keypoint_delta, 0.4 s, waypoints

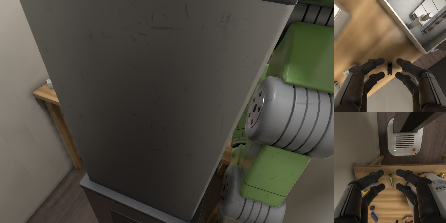R 269 523 442, 0 100 0, -94 0 35, 25, tips 19 -21 146, 18 20 147, -18 20 147, -18 -20 147. L -350 614 737, 0 100 0, 41 0 -91, 24, tips 18 20 146, 18 -20 147, -18 -20 147, -18 20 147. Base. Camera 1442, 6 68 73, 100 -8 0

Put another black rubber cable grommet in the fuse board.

R500500500504500499496500502t500500500i500500500m500500500r500500500 L500512499502499497498499505t500500500i500500500m500500500r500500500 B500500500
